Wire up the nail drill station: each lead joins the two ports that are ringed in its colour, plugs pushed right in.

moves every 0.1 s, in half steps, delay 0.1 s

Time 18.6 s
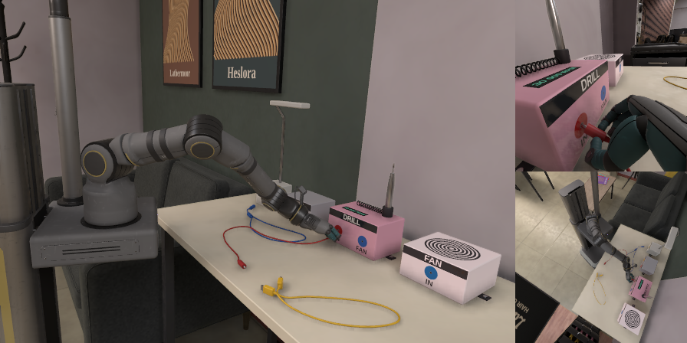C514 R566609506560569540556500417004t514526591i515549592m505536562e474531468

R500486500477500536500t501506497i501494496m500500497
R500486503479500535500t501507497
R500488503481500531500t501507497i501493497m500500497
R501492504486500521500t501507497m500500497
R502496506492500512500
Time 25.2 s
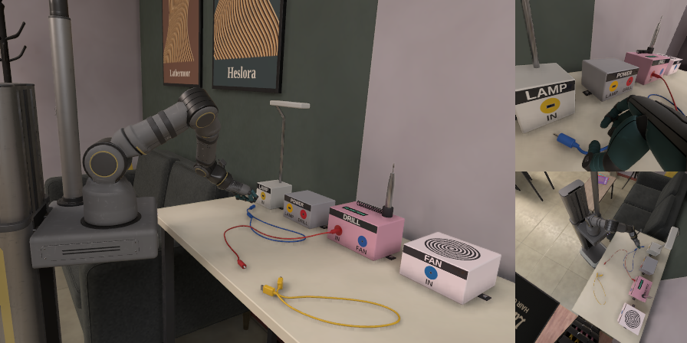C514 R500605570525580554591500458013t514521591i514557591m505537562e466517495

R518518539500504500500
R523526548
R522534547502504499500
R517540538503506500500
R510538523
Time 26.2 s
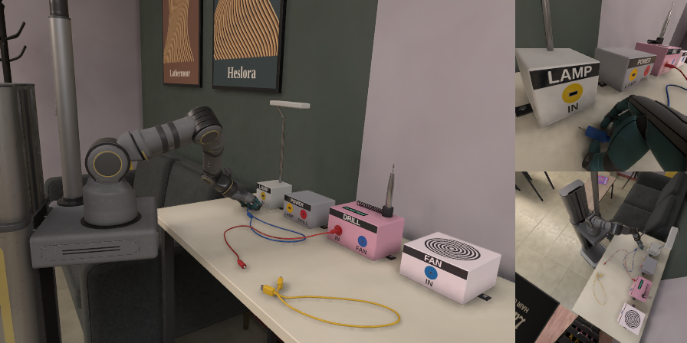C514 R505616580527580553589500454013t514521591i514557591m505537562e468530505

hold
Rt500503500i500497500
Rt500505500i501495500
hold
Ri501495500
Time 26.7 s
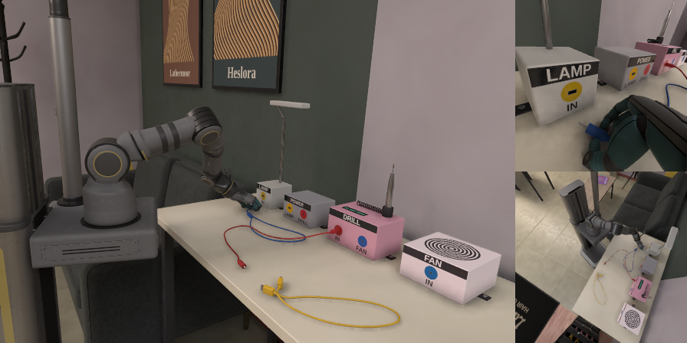C514 R505616580527580553589500454008t515525591i515553591m505537562e468530505

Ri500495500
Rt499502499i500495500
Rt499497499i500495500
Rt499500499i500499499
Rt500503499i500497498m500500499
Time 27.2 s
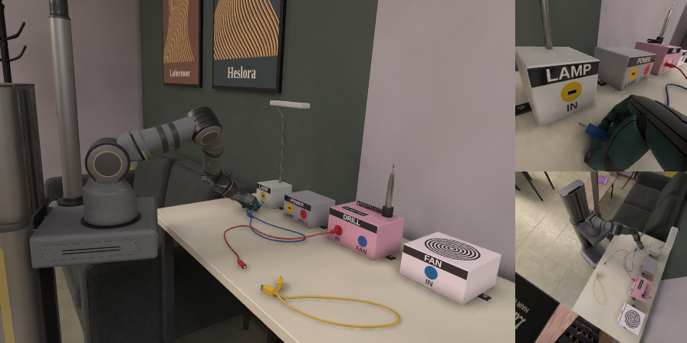C514 R505616580527580553589500454006t514524590i515548592m505537562e468530505

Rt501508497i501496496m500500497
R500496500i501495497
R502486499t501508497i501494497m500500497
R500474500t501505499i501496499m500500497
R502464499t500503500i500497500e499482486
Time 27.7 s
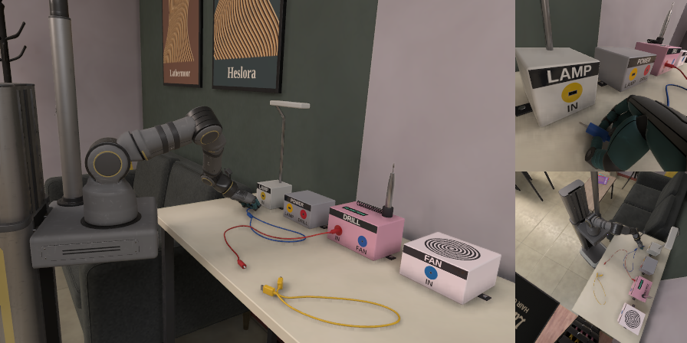C514 R505614580527580553589500454003t515527590i516548591m505537558e468529505

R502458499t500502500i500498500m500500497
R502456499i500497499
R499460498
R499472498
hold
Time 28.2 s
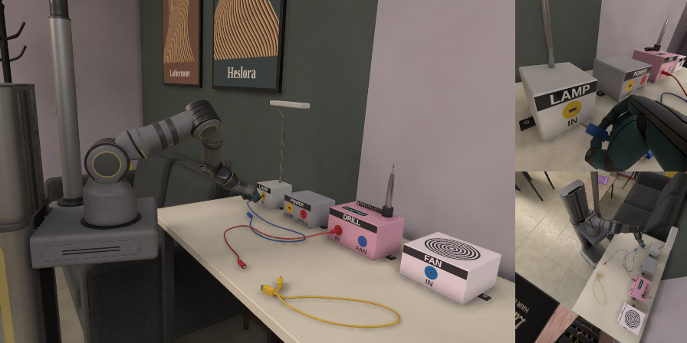C514 R505606580527580553589500454003t515527590i515548592m505537555e467524502

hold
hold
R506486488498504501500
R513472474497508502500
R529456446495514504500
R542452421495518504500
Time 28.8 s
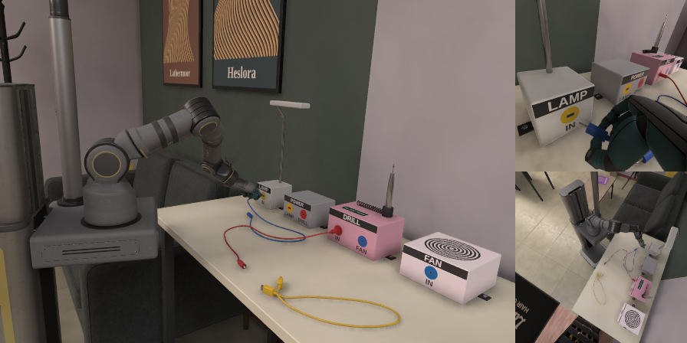C514 R506603578528581552588500452003t515527591i515548592m505537555e466521499

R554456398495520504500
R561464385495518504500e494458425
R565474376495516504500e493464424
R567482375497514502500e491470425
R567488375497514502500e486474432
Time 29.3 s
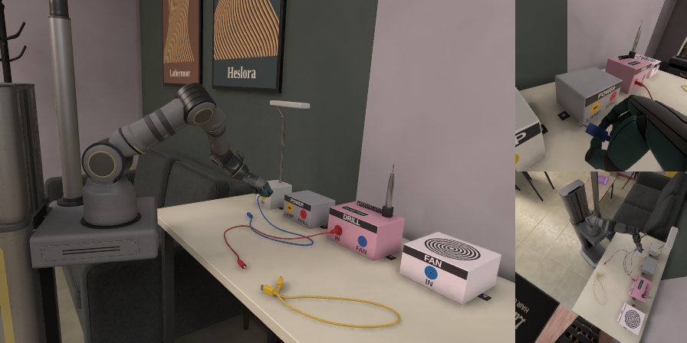C514 R518596556532583546581501441003t515527591i515548592m505537555e465512485

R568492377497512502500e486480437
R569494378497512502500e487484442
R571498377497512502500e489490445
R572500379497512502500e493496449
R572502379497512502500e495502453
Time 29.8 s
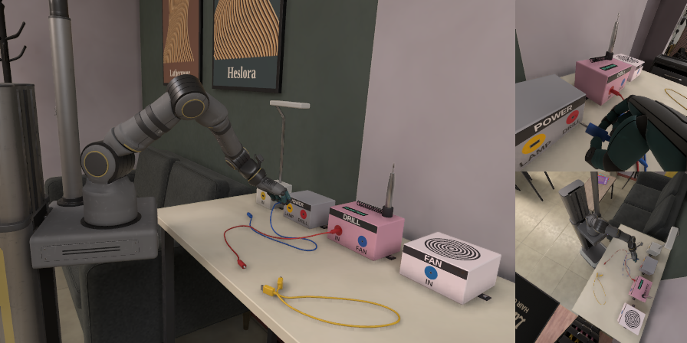C514 R532594531535584541575501434003t515527591i515548592m505537555e462509472

R573504380497512502500
R573506380497512502500
R575510382497512502500
R576512383497512502500
R580516385497514502500
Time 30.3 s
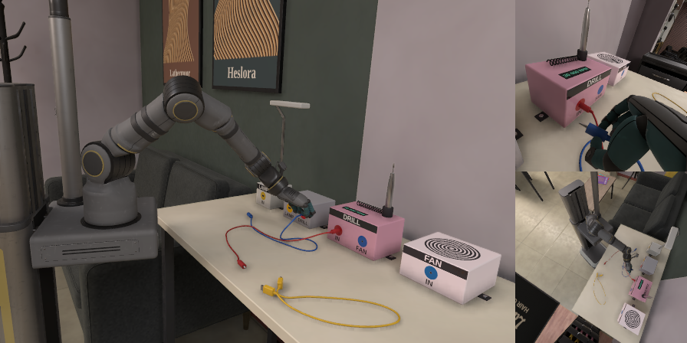C514 R548596506536586536569501428003t515527591i515548592m505537555e463512464

R584522390495514504500e524550473
R587530400495518504500
R586536416495520504500t501503499i501496498
R576536442495518504500t501504498i501495497m500501499
R558532467497514502500t501505498m500501498
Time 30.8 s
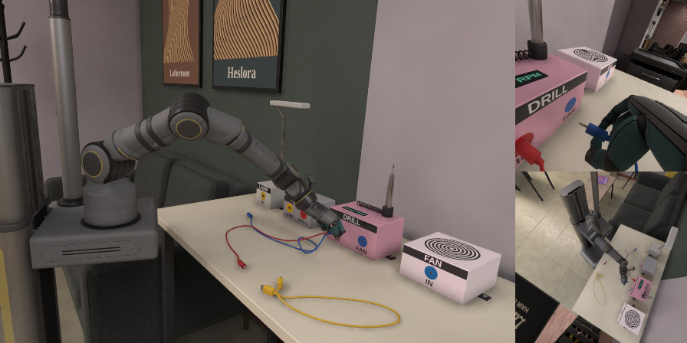C514 R566601485537588529560501420003t515527591i515548592m505537555e470524462

R534522485497510502500t501506498i501494497
Rt501507497
R506502501499502498500t501504499i501496498
Rt501502499i501498498
Rm500500501
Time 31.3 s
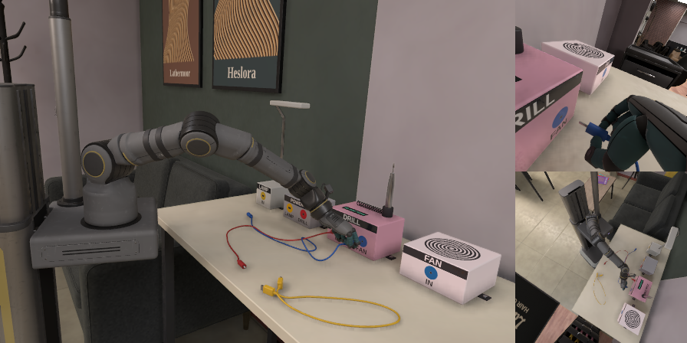C514 R572605482538589525556500417003t515527590i516548591m505538553e472530464

Rt500502499
R501502502i500497499
R507506505500500503500
R516510510
R524512517498498504500
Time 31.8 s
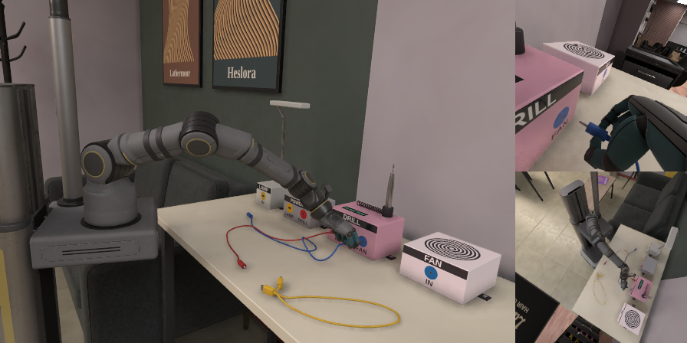C514 R573606482537589525556500417004t516526590i516548591m505538554e473531465

R525510518
R521506517
R517502512
R513498510
R512498508
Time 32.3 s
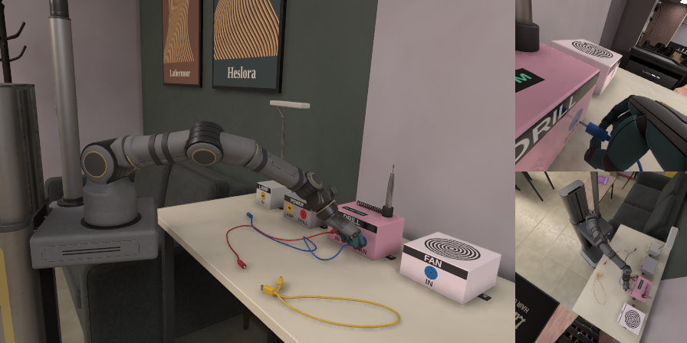C514 R577607485536590525557500418004t516526590i515548591m505538554e475537469

R509498508
R507500505
hold
Rt500503499m500499501
R501498502t501504499i501496498m500499500
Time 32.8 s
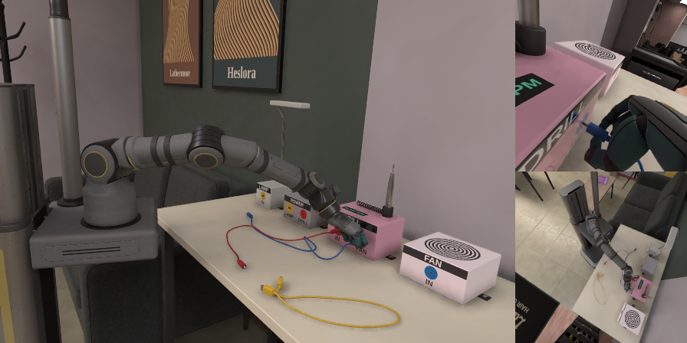C514 R579607486536590525557500418004t515526590i515548591m505538554e476538470

Ri501495498m500500499
Rt501505498i501495497
Rt501508497i501492496
R504500505t502515492i503487491m500500501
R506500508t502521488i504482487
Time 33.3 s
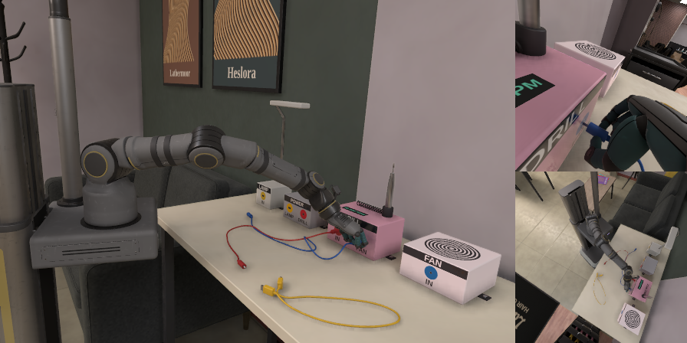C514 R579607487536590525557500418003t516527590i516547591m506538553e476538470

R512500511m500500499
R513498513t503520489i505481487m500500499
R512498516i504481487
R514496517
R515496519
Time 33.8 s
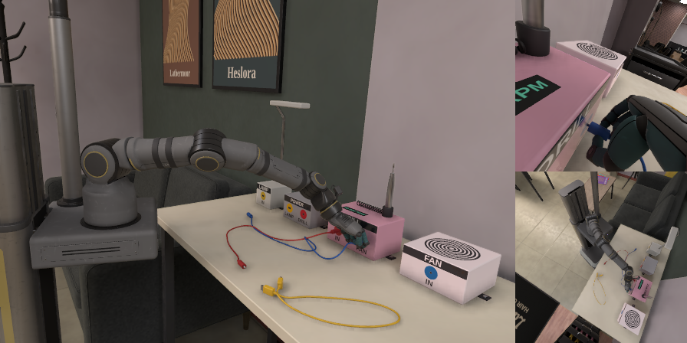C514 R580608487536590525556500417000t514530589i516547591m506538553e477541472

R515494522
R512494518
hold
hold
hold
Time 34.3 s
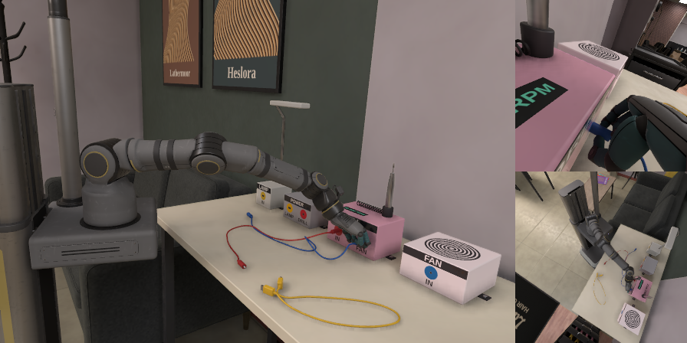C514 R581608488536590525556500417000t513530589i516547591m506538553e477543474

R503496508t503514492i503485490
R497498500t501505498i501494497
R496498498t500499500i500499500
Rt500498500i500501500
Rt500498500
R500498500t500498500i500501499
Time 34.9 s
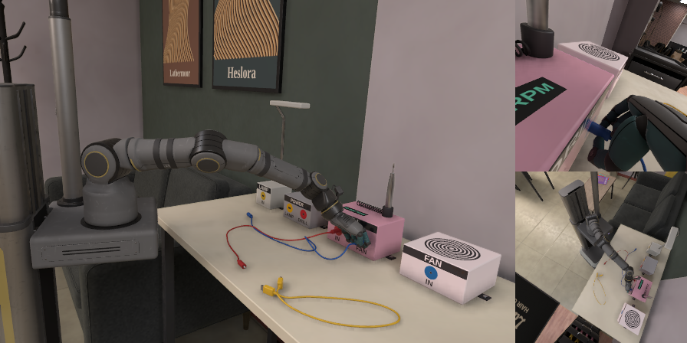C514 R581608488536590525557500418003t512528589i515550592m506538553e477541473

R496488498t500495500i499506499m500500501
R493476495t501493502i499508499m500499505
R487456490t501495501i499508500m500500505
R480446485t502498501i500503500m500500505
R475450482t501500500m500500505
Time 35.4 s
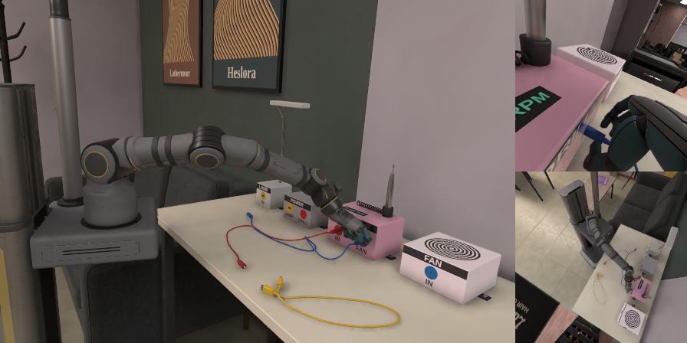C514 R579602487536590525557500418014t513521590i514558591m506537558e475536470

R472464481
R479482486
Rm500500501
hold
hold
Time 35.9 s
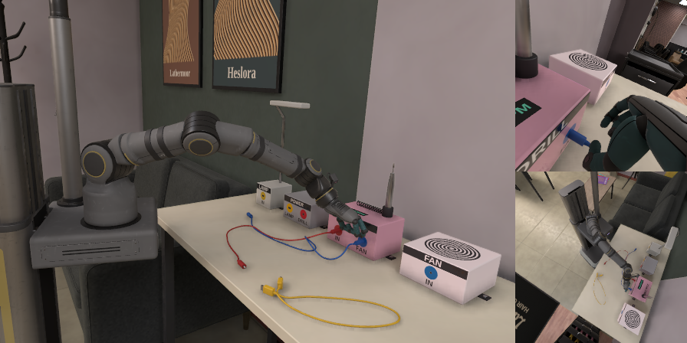C514 R575598484536590525557500418013t514522590i515558591m506537562e473530466

hold
R496490498501494502500
R487478500503486500500
R471462502504474499500
R456452512504464499500
R442450526506458498500
R428456542506454498500
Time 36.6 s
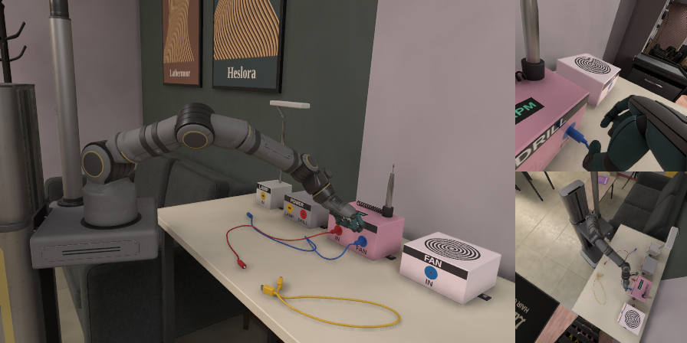C514 R570592486532589532568501427013t514522590i515558591m506537562e467521459

R416466559506454498500
R409474572504454499500e449444474
R407484582504454499500
R406492590506456501500
R407500595507458499500
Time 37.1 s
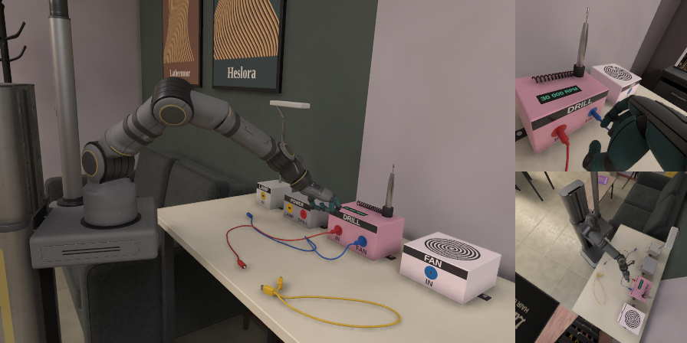C514 R552586499521587544588502453013t514522590i515558591m506537562e457509454

R408504596507458499500e476474502
R408510596504458499500e483484498
R411516597504458499500e493496495
R412522598506460501500e504510492
R415528599507458499500e514522486
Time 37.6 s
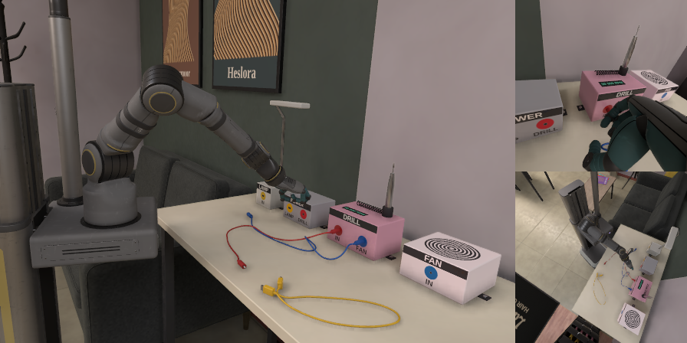C514 R533587519508586551598502481013t514522590i515558591m506537562e453506454

R416532597507458499500e523534484
R420536592506456498500e532544485
R428542586506454498500e538552490
R436548577506452498500e542556495
R450552563507452499500e541556500
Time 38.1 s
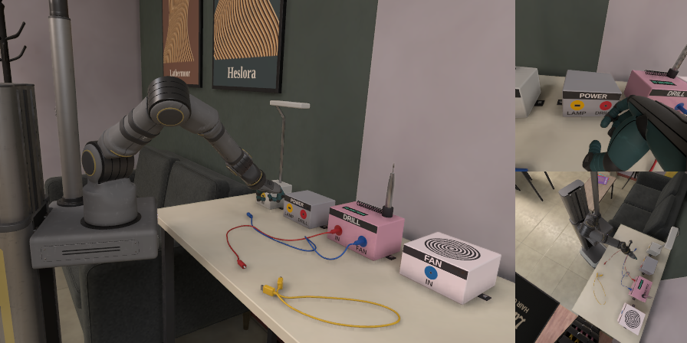C514 R515594539492584554599501513013t514522590i515558591m506537562e460515452

R463552547506456501500e536550507
R480546529504464499500
R488534517503472500500
R495520507
hold
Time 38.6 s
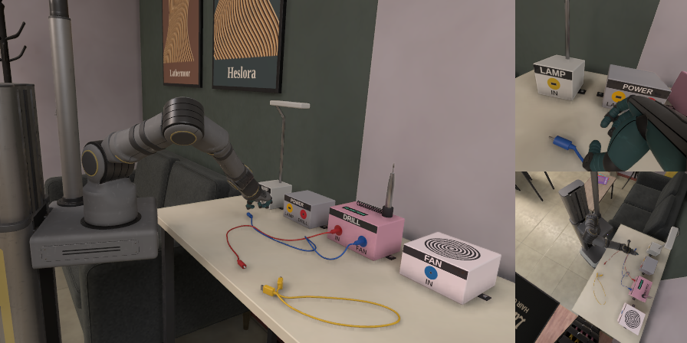C514 R508604547477582553592500540013t514522590i515558591m506537562e466522453

R500502500500498500500
hold
hold
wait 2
R495502509
R489508522
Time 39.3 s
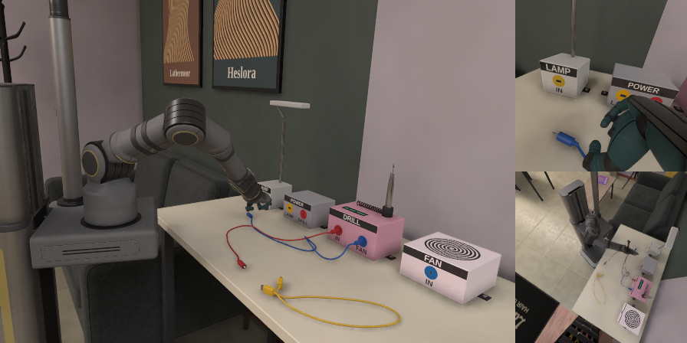C514 R508605547476582552591500541013t514522590i515558591m506537562e466522454

R483518539
R480526549
R480534549502498499500
R481538541
R489538524
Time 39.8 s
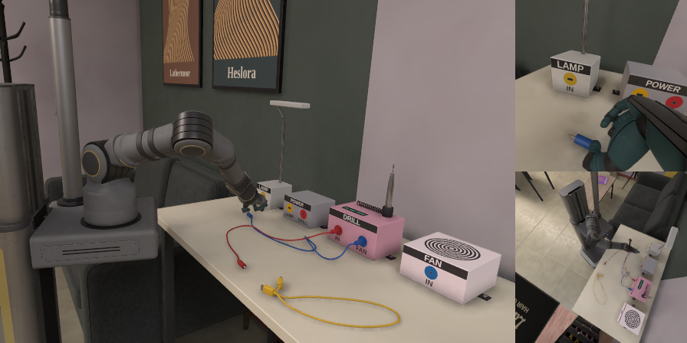C514 R504610556476582553591500542013t514522590i515558591m506537562e471532456

R494534512
R500526503
R500518500
hold
hold
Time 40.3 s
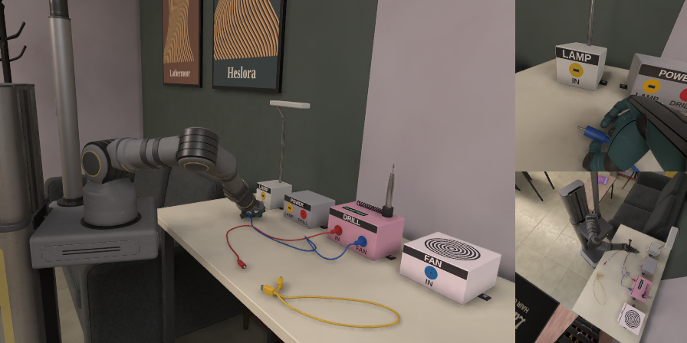C514 R503616558476581553591499542013t514522590i515558591m506537562e472538456

Rm500500501
Rt501502500i500498500
Rt500505500i500496500
Ri500496500
Rt500503500i500496500
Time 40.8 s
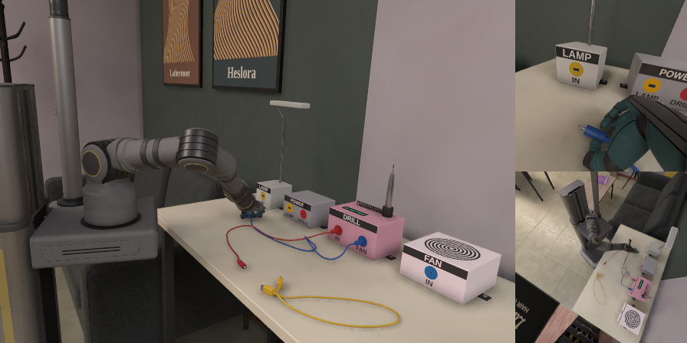C514 R503616558476582553591499542008t514525590i515555591m506537562e472538456

Rt500502500i500496500
Ri500496500
Rt500496500i501496500
Rt500496500i501495500
Rt500500499i500499500
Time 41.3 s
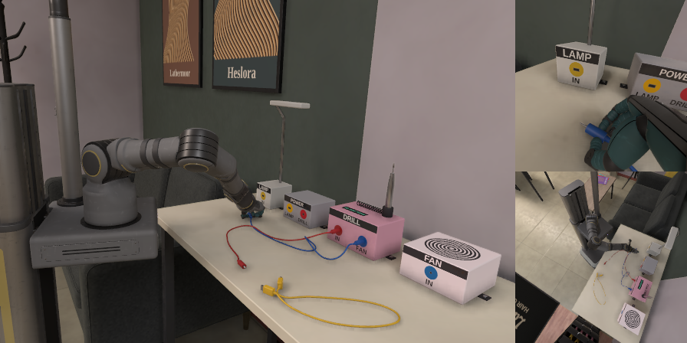C514 R503616558476582553591499542007t514524590i516549591m506537563e472538456

Rt500505499i500498499m500500498
Rt501508497i501496497m500500497
Rt501507498i501495497
R502498499t501507498i501494497m500500497
R502482499m500500497
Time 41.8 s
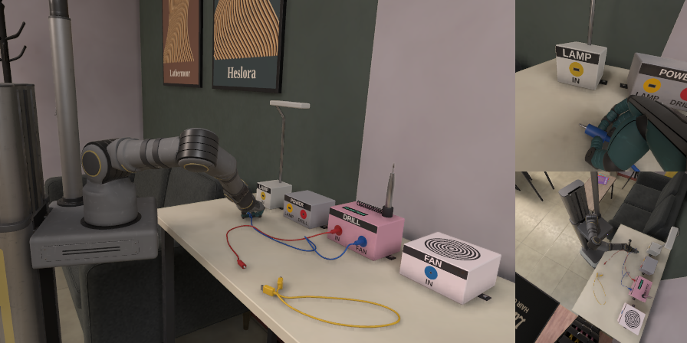C514 R503616558476582553591499542003t515527590i516548591m506537559e472538456

R502462499
R500440500t501507497i501493497m500500497
R499430498
R499430498m500500497
R500436500t501507497
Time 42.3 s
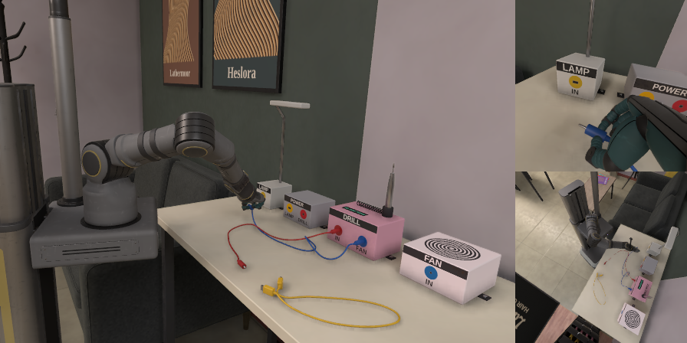C514 R503605558476582553591499542002t515527590i515548591m506537555e469526458

R500458500
Rm500501498
R500494500
hold
hold
B501497500
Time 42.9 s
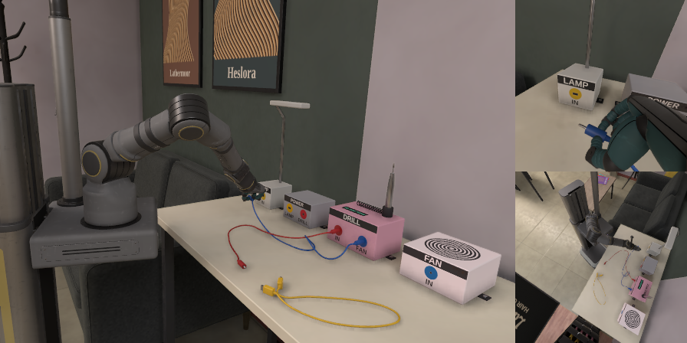C514 R503600558476581553591499542003t515527590i515548591m506538553e467520459

B505489500
B511476500
B517463500
B522453500
B526445500
